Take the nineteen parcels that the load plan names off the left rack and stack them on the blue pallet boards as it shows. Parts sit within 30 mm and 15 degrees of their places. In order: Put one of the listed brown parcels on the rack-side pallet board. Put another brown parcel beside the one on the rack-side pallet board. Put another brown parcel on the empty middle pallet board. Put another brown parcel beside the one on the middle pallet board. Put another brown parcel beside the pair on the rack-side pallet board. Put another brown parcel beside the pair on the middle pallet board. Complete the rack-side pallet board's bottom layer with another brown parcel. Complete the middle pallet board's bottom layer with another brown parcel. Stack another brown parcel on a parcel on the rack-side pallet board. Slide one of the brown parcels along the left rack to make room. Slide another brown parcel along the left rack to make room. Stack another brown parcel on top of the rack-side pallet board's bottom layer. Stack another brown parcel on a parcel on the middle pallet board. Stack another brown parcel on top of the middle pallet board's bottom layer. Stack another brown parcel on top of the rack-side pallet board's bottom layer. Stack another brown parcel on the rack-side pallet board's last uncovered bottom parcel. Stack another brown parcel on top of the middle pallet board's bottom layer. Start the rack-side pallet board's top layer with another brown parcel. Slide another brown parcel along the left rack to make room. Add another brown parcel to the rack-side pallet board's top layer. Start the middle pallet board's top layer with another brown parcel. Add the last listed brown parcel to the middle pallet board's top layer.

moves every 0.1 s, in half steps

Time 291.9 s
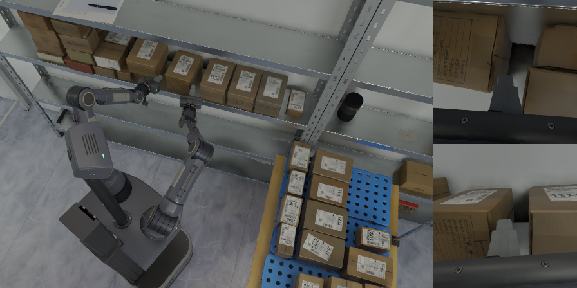C561 R479868541510496599599499490000e492829419 L435868555547533581413507548000e367797464

R504498537 L517500531
R491496523 L520496514
R482498509 L518496498
R478498504 L518496491
R480498501 L515498493
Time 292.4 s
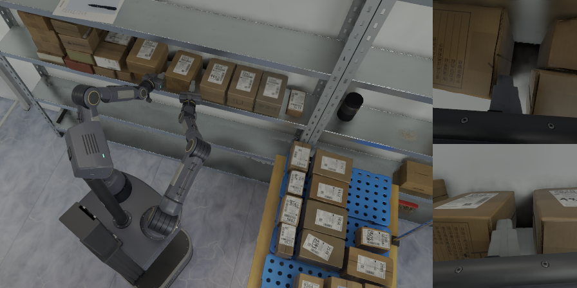C561 R478868547511495599599499489000e489832423 L439869560547533582412507548000e371799467

R480498501
hold
hold
R482498502 L516498491
R480498501 L517496490
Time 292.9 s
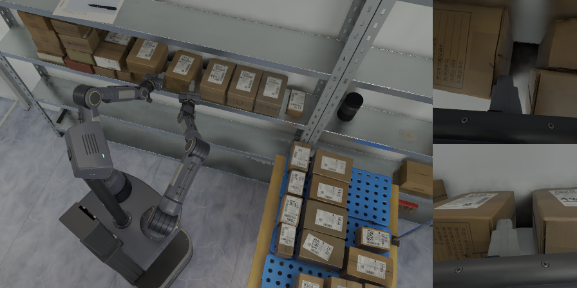C561 R478868548513495599599499487000e488832423 L439869560546533582412506546000e372798467

R478492500 L516492487
R477488494 L516488484
R473486479 L510486468
R470488462 L507486451
R469490457 L507490444
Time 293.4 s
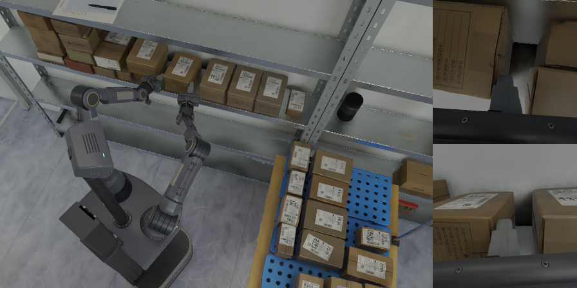C561 R477868544513496599599499487000e489829421 L438868556545534582411506546000e371796464

R471496461 L508496450
R474502475 L512502465
R476506486 L514506476
Re495504504
L517500485
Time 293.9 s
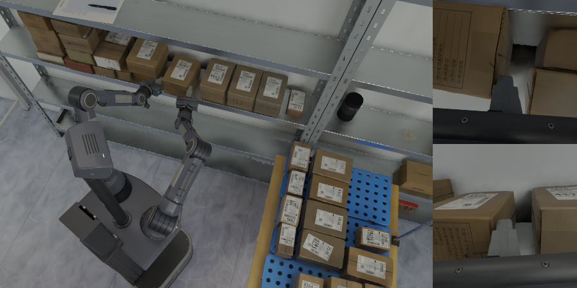C561 R475868538513495599599499487000e490827419 L436869551545533583411506546000e369795462

hold
hold
R488500497 L512500489
R493500495 L506500492
R502500494 L498500496
R509500494 L490500500
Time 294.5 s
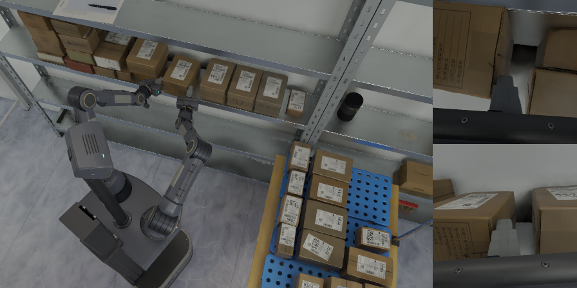C561 R475868538511495599599499488000e491827419 L436869551546533582412507547000e368795462

R516500509 L492498509
R521496529 L496496519
R522498546 L505498525
R520498552 L508498527
R514498551e482534526 L510498524
